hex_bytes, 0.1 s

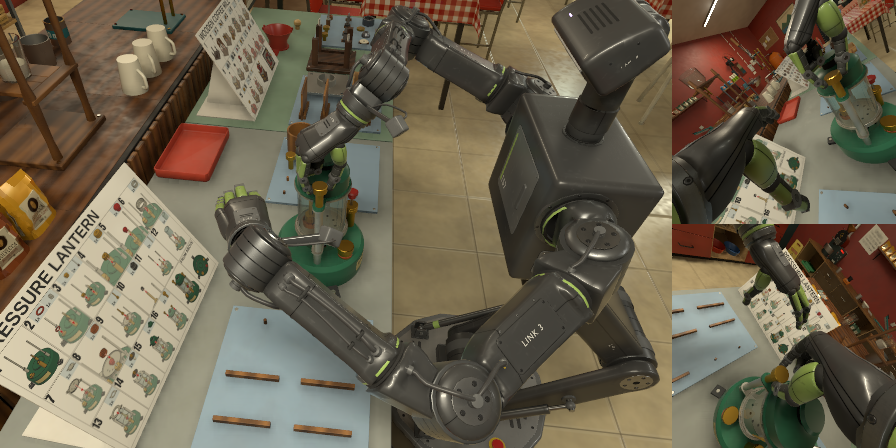R -4 535 630, -2 100 1, -94 -2 -35, 13, tips 15 27 124, 16 64 125, 6 45 69, -10 42 62, -22 41 56. L -107 564 526, -10 93 36, 28 37 -88, 96, tips 15 24 116, 21 -118 117, 4 -118 118, -12 -119 114, -28 -114 95. Base. Camera 808, 4 71 71, 100 -5 0

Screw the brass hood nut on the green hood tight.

800800800800800800D137FC7E28007FF81E800800800800800800800800800800800800800800800800000800800800800800800800800800800800800800800800800800800
